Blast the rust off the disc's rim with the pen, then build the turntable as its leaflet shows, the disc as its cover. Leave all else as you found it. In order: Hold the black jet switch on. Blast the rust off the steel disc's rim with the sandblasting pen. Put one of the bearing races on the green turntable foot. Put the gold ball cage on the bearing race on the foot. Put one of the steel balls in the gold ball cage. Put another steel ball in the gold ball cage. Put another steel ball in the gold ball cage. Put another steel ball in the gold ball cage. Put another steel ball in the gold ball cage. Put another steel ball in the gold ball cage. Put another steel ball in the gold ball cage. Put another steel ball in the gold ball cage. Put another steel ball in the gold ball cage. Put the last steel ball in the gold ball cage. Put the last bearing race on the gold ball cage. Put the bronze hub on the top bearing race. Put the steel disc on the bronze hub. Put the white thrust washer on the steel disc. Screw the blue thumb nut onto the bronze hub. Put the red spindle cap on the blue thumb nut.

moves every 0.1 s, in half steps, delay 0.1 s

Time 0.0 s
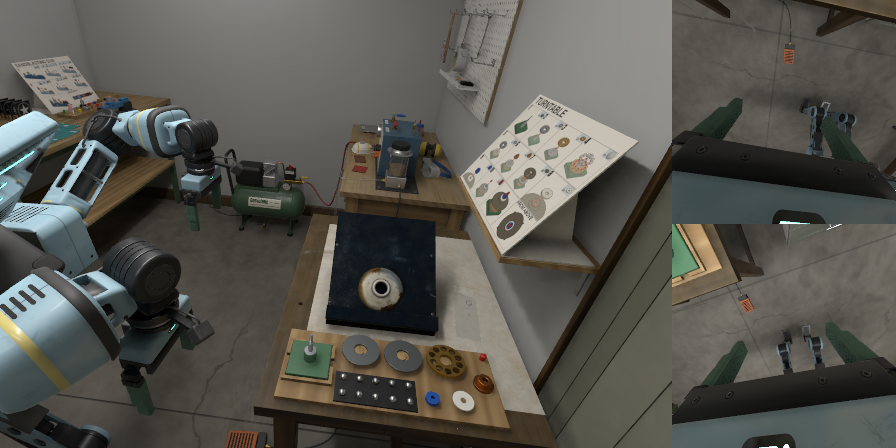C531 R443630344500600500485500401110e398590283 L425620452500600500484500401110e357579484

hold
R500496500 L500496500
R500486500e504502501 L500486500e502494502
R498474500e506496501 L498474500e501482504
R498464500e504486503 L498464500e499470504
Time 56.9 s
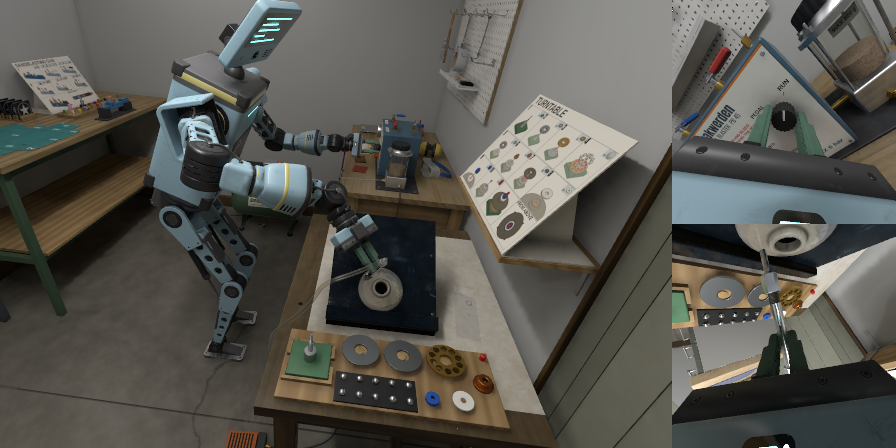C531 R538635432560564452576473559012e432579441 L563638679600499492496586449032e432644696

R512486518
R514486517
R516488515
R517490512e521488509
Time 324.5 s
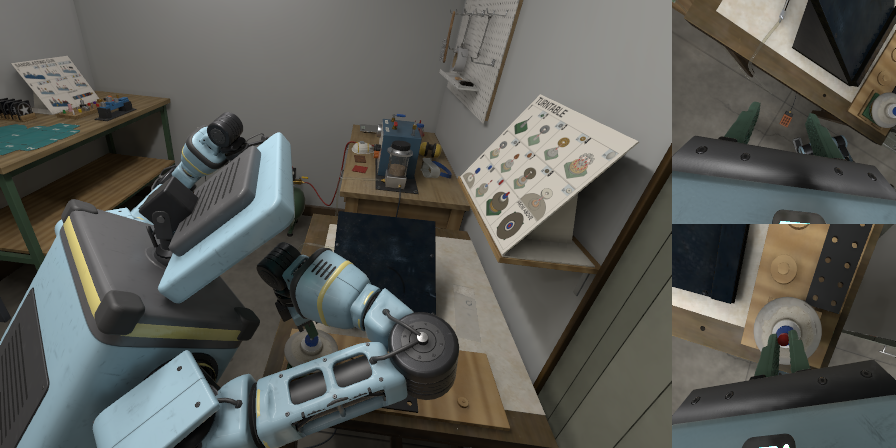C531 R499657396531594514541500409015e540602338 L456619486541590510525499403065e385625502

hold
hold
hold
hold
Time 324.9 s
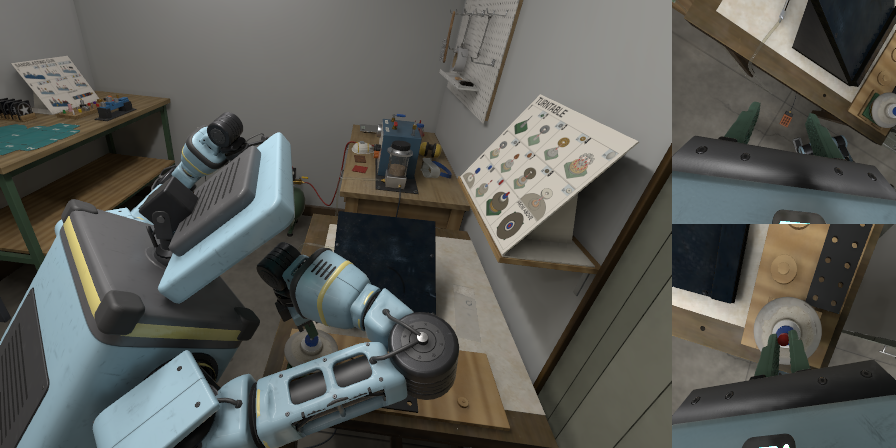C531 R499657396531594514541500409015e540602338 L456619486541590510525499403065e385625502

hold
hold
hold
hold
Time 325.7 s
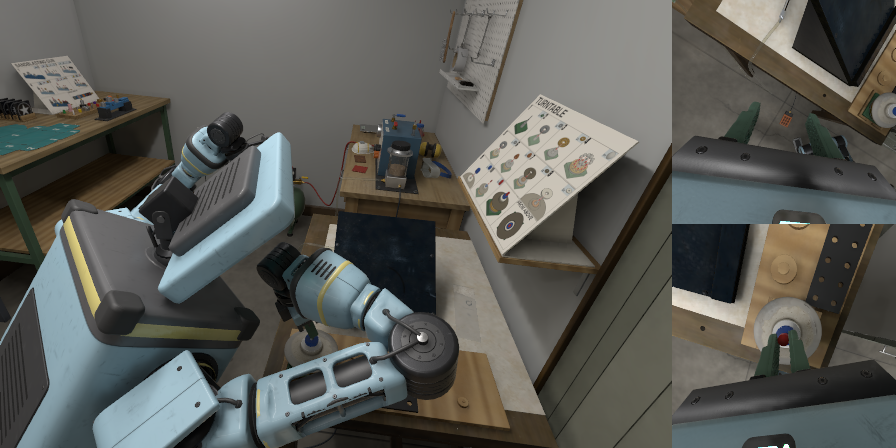C531 R499657396531594514541500409015e540602338 L456619486541590510525499403065e385625502

hold
hold
hold
hold
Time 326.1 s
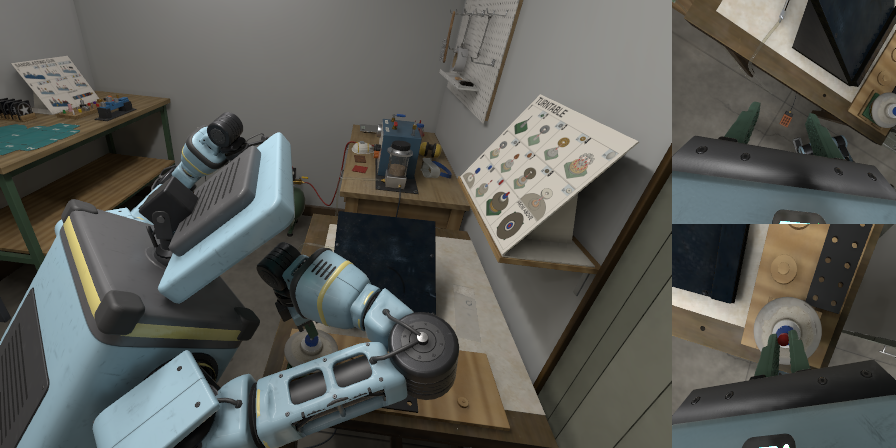C531 R499657396531594514541500409015e540602338 L456619486541590510525499403065e385625502

hold
hold
hold
hold
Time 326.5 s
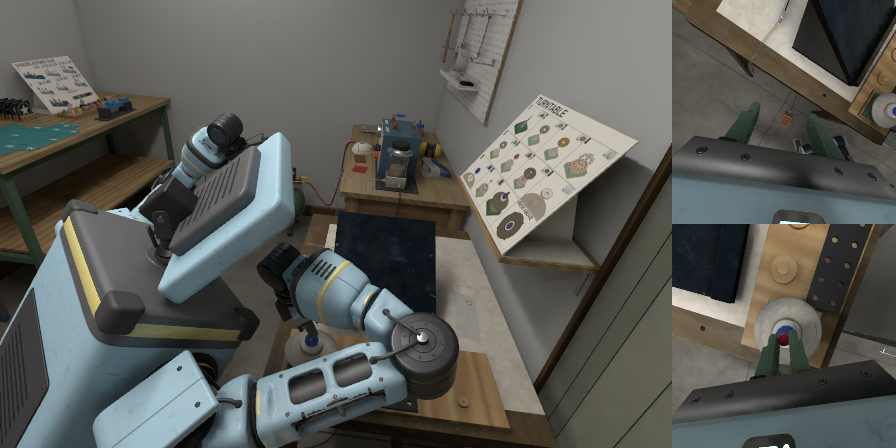C531 R499657396531594514541500409015e540602338 L456619486541590510525499403065e385625502

R502508500
R502514500
R502518498
R500518498500498500500
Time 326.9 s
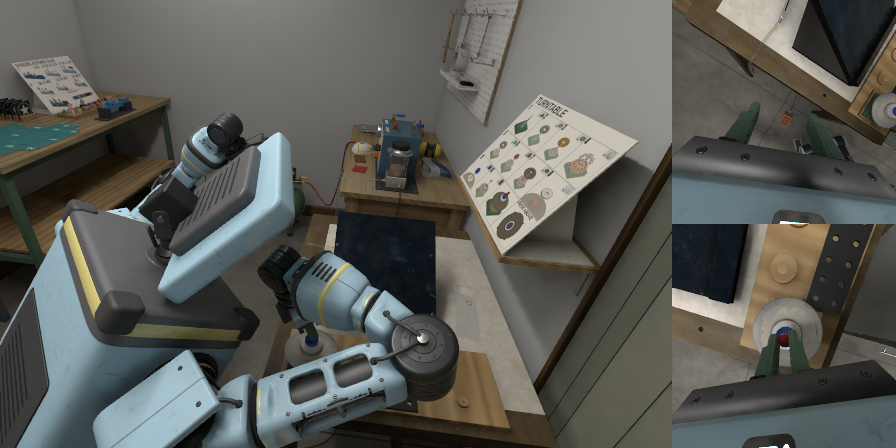C531 R499659396531594514541500409015e540603338 L456619486541590510525499403065e385625502

hold
hold
hold
hold
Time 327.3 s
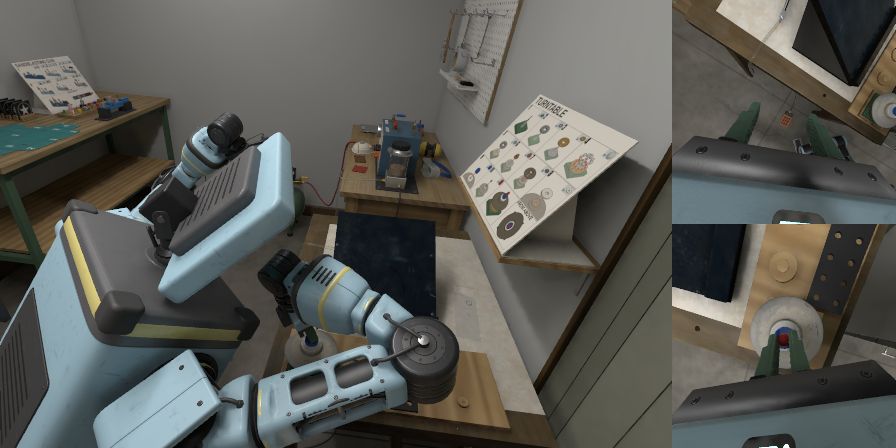C531 R499661396531594515542500409015e541605338 L456619486541590510525499403065e385625502

hold
hold
R500508500
R500516500
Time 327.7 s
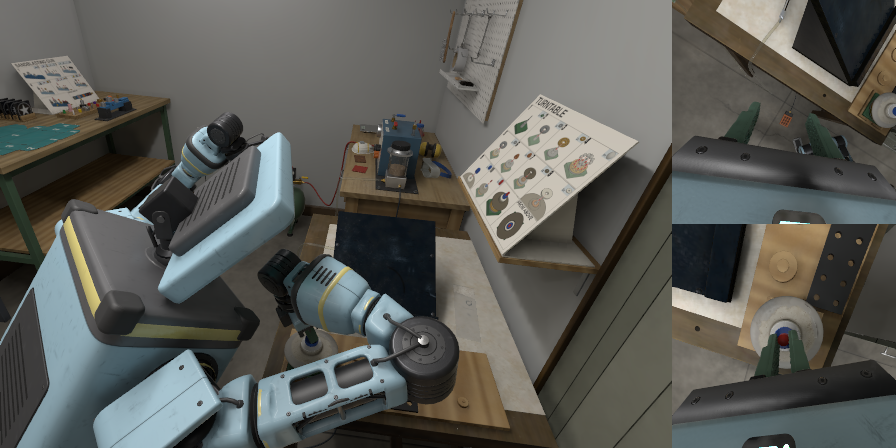C531 R499661396531594515542500409015e541605338 L456619486541590510525499403065e385625502

R500522500
R500526500
R500526500
hold
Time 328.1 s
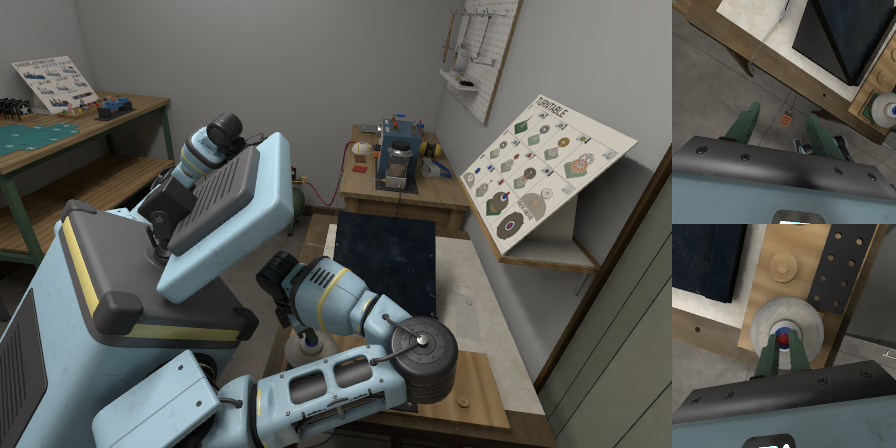C531 R499661396532593515542500409015e541605339 L455619486541590510525499403065e385625502

hold
R500516500
R500508500
R500502500
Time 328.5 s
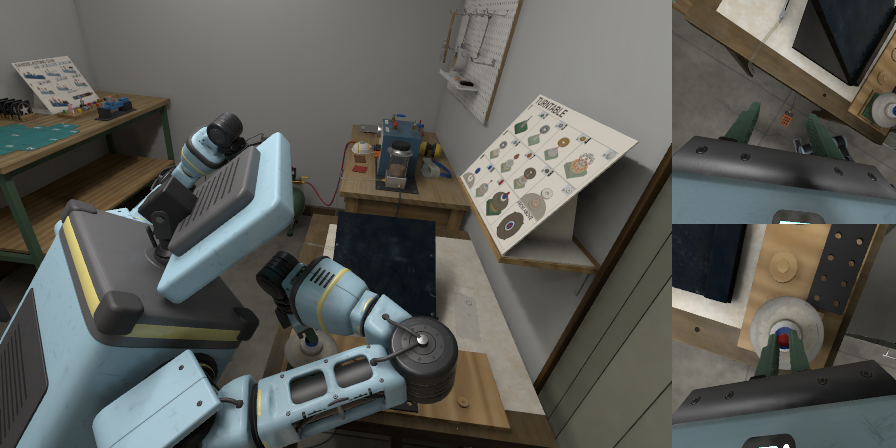C531 R499661396532594515542500409015e541605339 L456619486541590510525499403065e385625502

R500496500
hold
hold
hold
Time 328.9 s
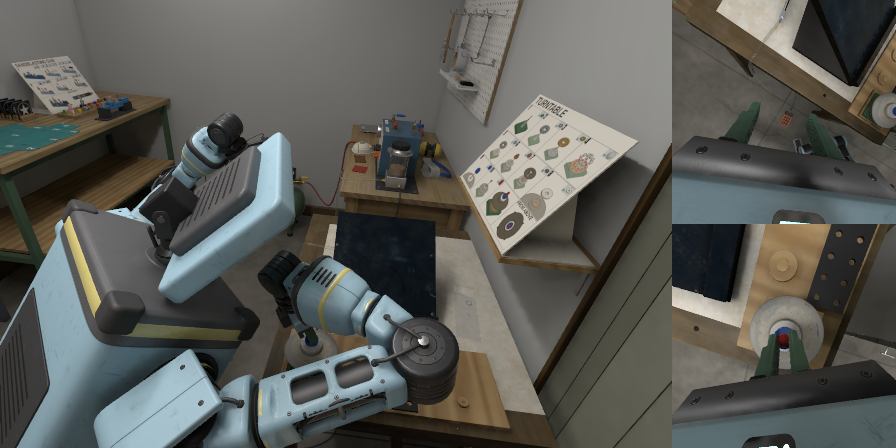C531 R499661396531594515542500409015e541606338 L456619486541591510525499403065e385625502

hold
R500498500500500500519
hold
hold
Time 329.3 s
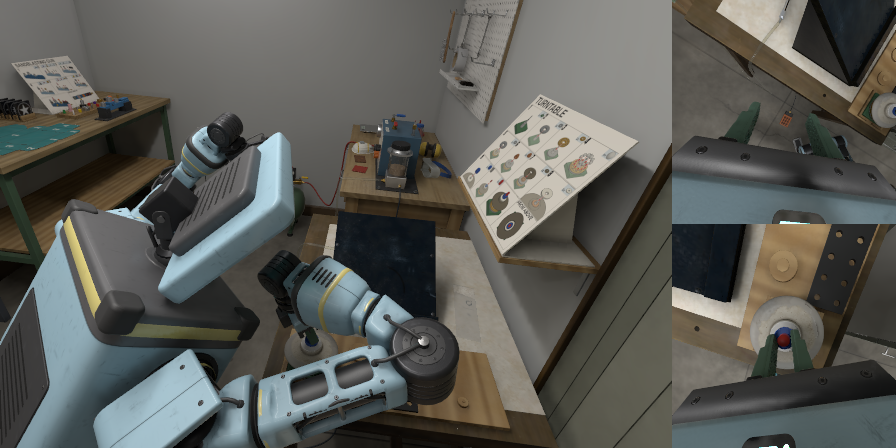C531 R499661396531594515542500409027e541606338 L456619486541590510525499403065e385625502

hold
R500498500
R500484500
R500468500500500500504
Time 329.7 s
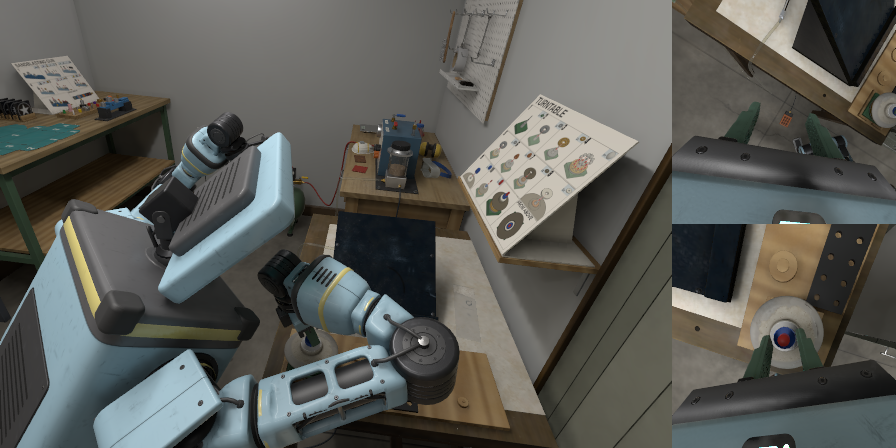C531 R499660396531594515542500409034e541605338 L456619486541590510525499403065e385625502

R505448495500502502500
R512434483497502504514e495466465
R527436461495502507500e501474432
R542446439494504511517
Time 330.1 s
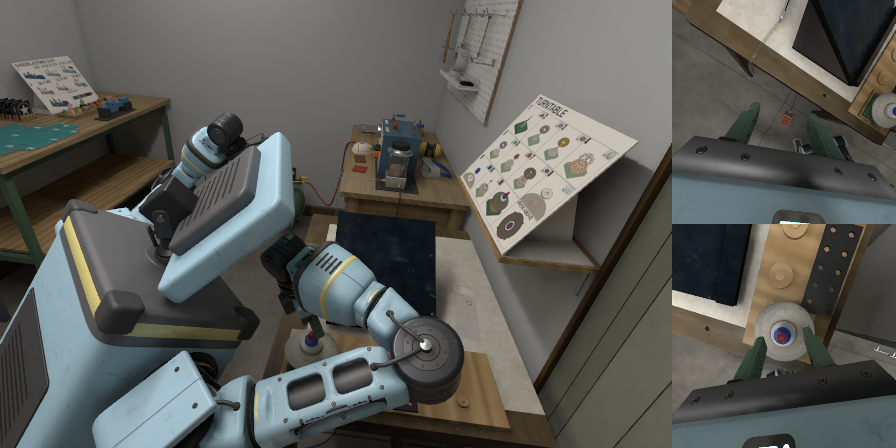C531 R501648394529595513541500409051e540600334 L456619486541590510525499403065e385625502

R552456424494506515500
R557462419494506515520
R559466419494506515500
R557466421492506515514
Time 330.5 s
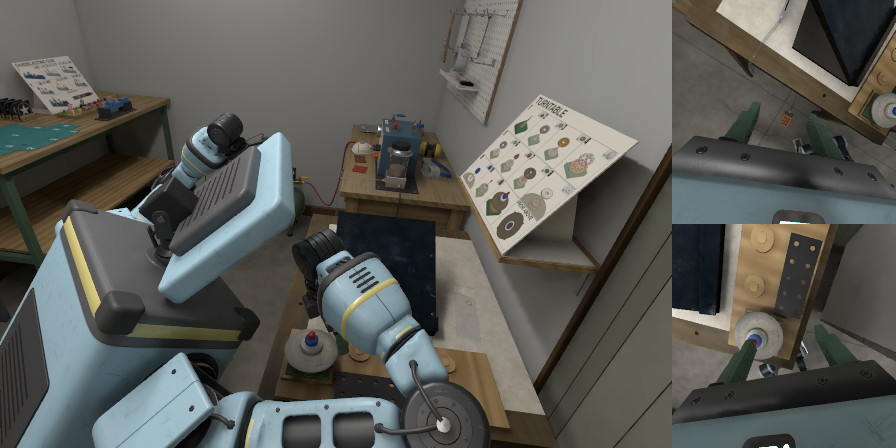C531 R512639378519598509538501407085e541602311 L456619486541590510525499403065e385625502

R550470430492506515500
R540476443494504511504
R527484461497502508500
R517490476497502504500
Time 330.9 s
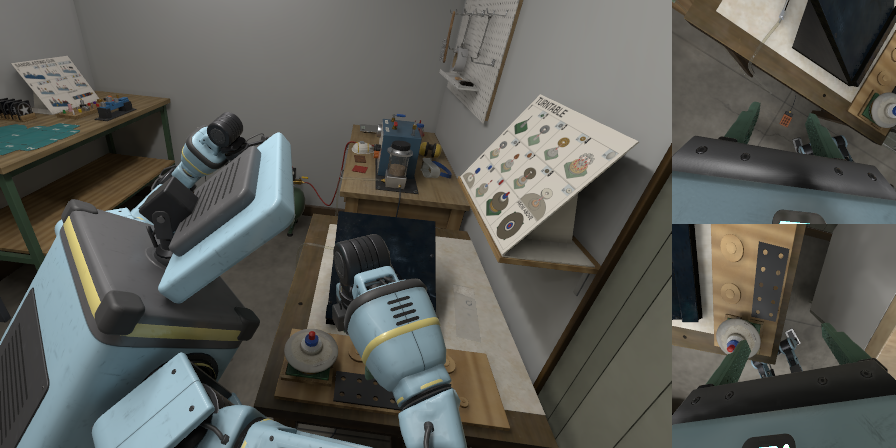C531 R522633364509599504535501406100e538607294 L456619486541590510525499403065e385625502

R508496489498502502500
hold
hold
hold
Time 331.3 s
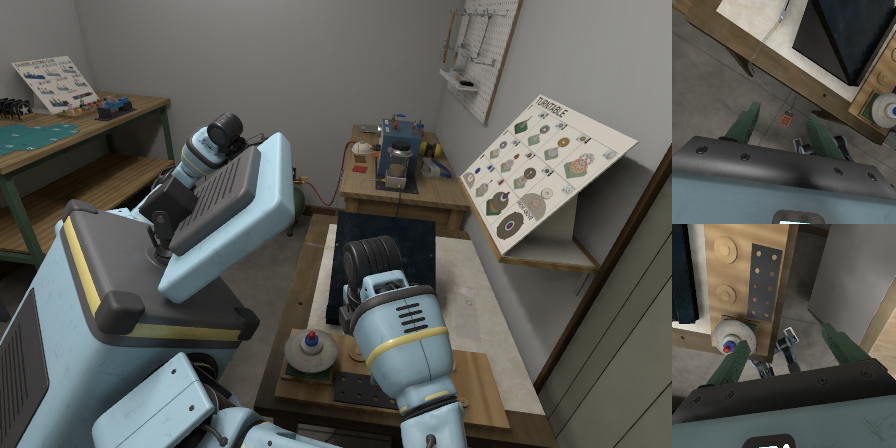C531 R523632361508600503534500406100e538608291 L456619486541590510525499403065e385625502

hold
hold
hold
hold
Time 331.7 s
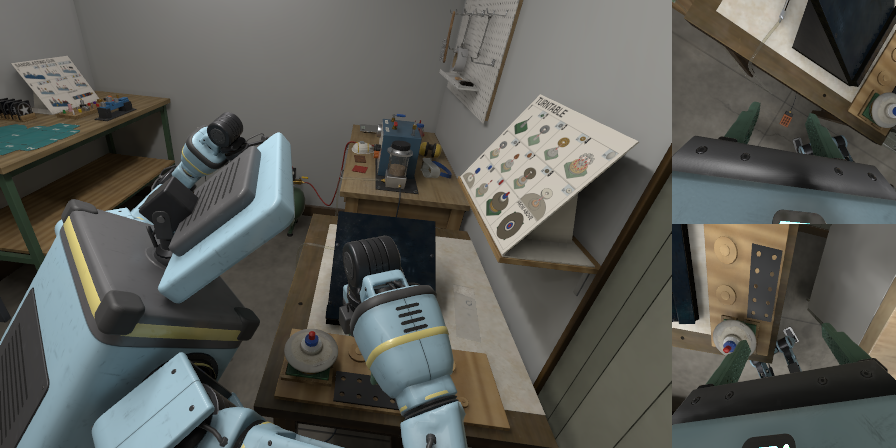C531 R523632361508600503534500406100e538608291 L456619486541590510525499403065e385625502

hold
hold
hold
hold
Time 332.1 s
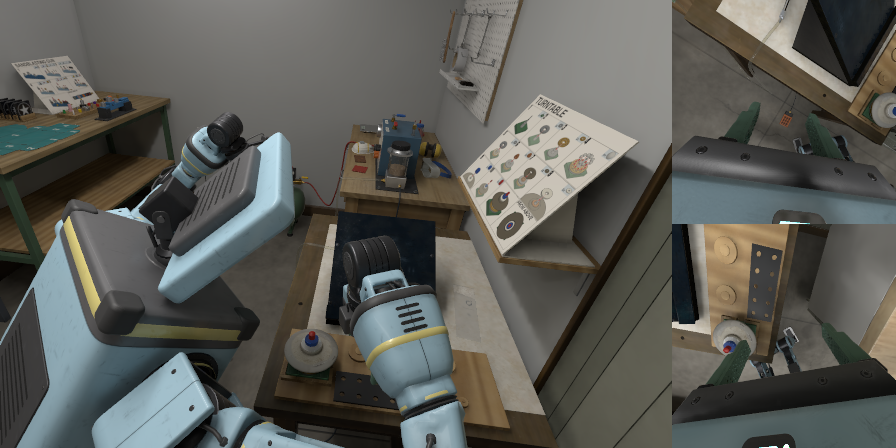C531 R523632361508600503534500406100e538608291 L456619486541590510525499403065e385625502

hold
hold
hold
hold
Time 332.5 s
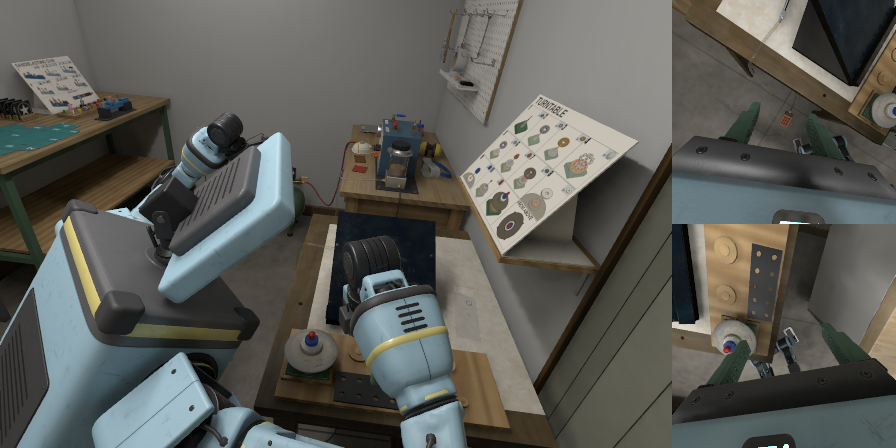C531 R523632361508600503534500406100e538608291 L456619486541590510525499403065e385625502

hold
hold
hold
hold
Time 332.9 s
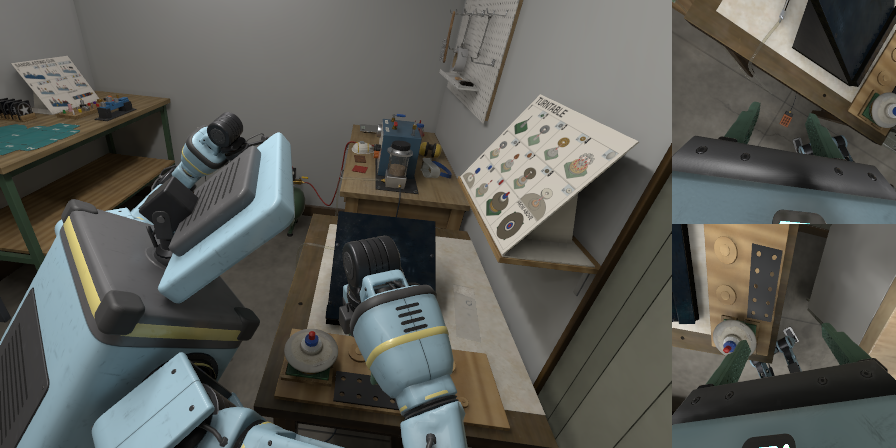C531 R523632361508600503534500406100e538608291 L456619486541590510525499403065e385625502

hold
hold
hold
hold
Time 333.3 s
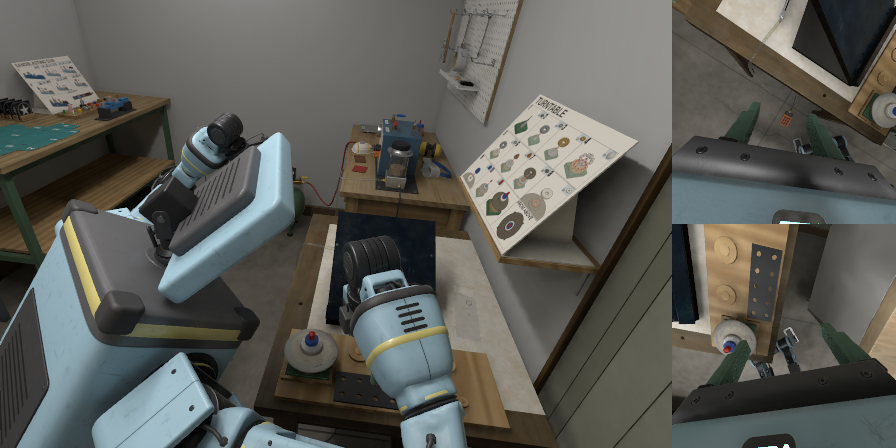C531 R523632361508600503534500406100e538608291 L456619486541590510525499403065e385625502

hold
hold
hold
hold
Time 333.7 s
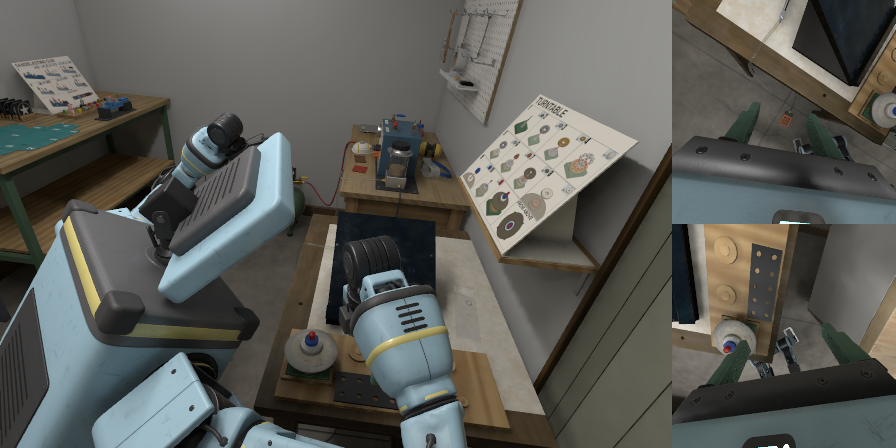C531 R523632361508600503534500406100e538608291 L456619486541590510525499403065e385625502

hold
hold
hold
hold
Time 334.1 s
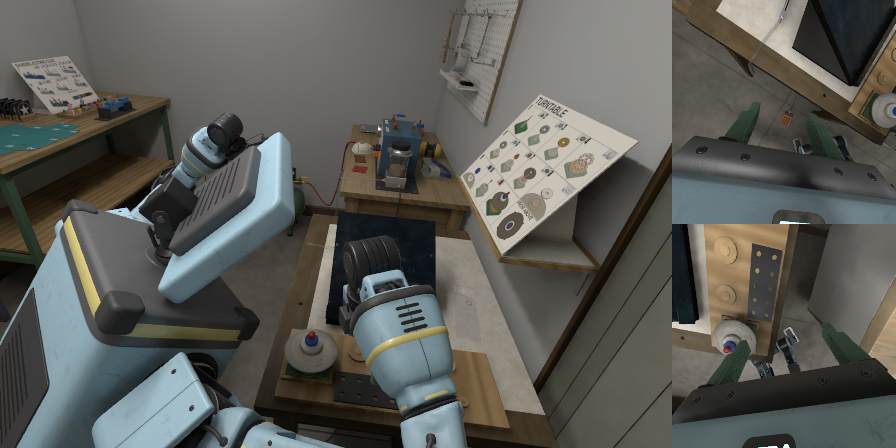C531 R523632361508600503534500406100e538608291 L456619486541590510525499403065e385625502

hold
hold
hold
hold
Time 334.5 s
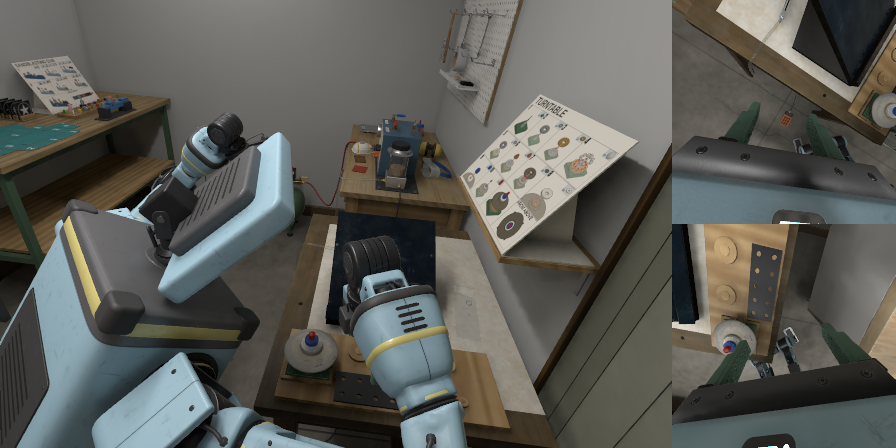C531 R523632361508600503534500406100e538608291 L456619486541590510525499403065e385625502

done
